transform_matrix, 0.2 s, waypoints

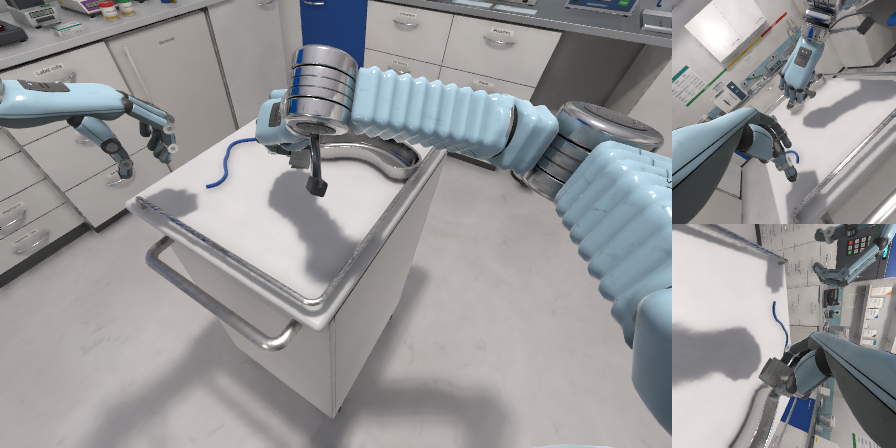R 595 -57 1015, 40 -61 -68, 66 71 -24, 2, tips 16 75 125, 24 92 127, 7 94 127, -12 90 122, -28 93 106. L 559 190 1050, 1 0 -100, -57 82 -1, 39, tips 16 -61 127, 25 -117 127, 7 -117 127, -11 -118 122, -28 -120 106. Camera 125 -16 1337, 65 -14 -75, -21 -98 0
right matrix: -0.632 0.661 0.405 0.595 0.354 0.711 -0.608 -0.057 -0.689 -0.241 -0.684 1.015; gripper: 0.002; thumb: 0.016 0.075 0.125; index: 0.024 0.092 0.127; middle: 0.007 0.094 0.127; ring: -0.012 0.090 0.122; little: -0.028 0.093 0.106
left matrix: -0.819 -0.574 0.009 0.559 -0.574 0.819 0.000 0.190 -0.007 -0.006 -1.000 1.050; gripper: 0.039; thumb: 0.016 -0.061 0.127; index: 0.025 -0.117 0.127; middle: 0.007 -0.117 0.127; ring: -0.011 -0.118 0.122; little: -0.028 -0.120 0.106

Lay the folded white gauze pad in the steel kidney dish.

right matrix: -0.616 0.696 0.368 0.613 0.424 0.687 -0.590 -0.102 -0.664 -0.207 -0.719 1.021; gripper: 0.000; thumb: 0.017 0.081 0.123; index: 0.024 0.089 0.126; middle: 0.006 0.092 0.126; ring: -0.011 0.090 0.122; little: -0.028 0.094 0.106
left matrix: -0.819 -0.574 0.009 0.559 -0.574 0.819 0.001 0.190 -0.008 -0.005 -1.000 1.050; thumb: 0.017 -0.061 0.127; little: -0.028 -0.121 0.106
